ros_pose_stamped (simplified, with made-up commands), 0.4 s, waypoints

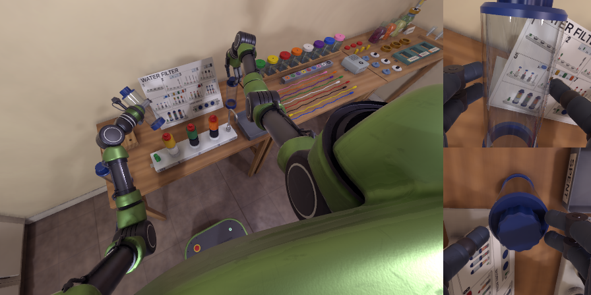R 788 -451 210, 0 0 -100, -99 -11 0, 54, tips 0 -36 145, 12 35 146, -12 34 146. L 730 54 278, 85 -18 -50, 2 -92 39, 60, tips 0 39 145, 12 -39 147, -12 -39 147. Base. Camera 96 -32 831, 45 -23 -87, -45 -89 0
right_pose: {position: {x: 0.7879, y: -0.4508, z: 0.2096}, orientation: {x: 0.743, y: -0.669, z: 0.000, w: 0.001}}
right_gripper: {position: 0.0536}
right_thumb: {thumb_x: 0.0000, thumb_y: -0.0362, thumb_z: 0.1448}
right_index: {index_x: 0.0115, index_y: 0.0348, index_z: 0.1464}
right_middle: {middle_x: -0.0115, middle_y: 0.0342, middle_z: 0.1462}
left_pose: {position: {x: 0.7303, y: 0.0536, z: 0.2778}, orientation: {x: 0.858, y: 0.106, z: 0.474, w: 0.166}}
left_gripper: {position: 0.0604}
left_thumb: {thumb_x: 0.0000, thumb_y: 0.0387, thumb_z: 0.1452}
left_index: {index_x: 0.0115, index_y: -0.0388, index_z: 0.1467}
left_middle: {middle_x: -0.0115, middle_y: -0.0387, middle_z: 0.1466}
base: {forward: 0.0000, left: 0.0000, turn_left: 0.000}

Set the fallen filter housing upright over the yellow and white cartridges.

right_pose: {position: {x: 0.7880, y: -0.4510, z: 0.2096}, orientation: {x: 0.743, y: -0.669, z: 0.000, w: 0.001}}
right_gripper: {position: 0.0541}
right_thumb: {thumb_x: 0.0000, thumb_y: -0.0364, thumb_z: 0.1448}
right_index: {index_x: 0.0115, index_y: 0.0350, index_z: 0.1464}
right_middle: {middle_x: -0.0115, middle_y: 0.0351, middle_z: 0.1462}
left_pose: {position: {x: 0.6618, y: 0.0275, z: 0.3549}, orientation: {x: 0.766, y: -0.014, z: 0.626, w: 0.143}}
left_gripper: {position: 0.0454}
left_thumb: {thumb_x: 0.0000, thumb_y: 0.0215, thumb_z: 0.1423}
left_index: {index_x: 0.0115, index_y: -0.0222, index_z: 0.1439}
left_middle: {middle_x: -0.0115, middle_y: -0.0233, middle_z: 0.1439}
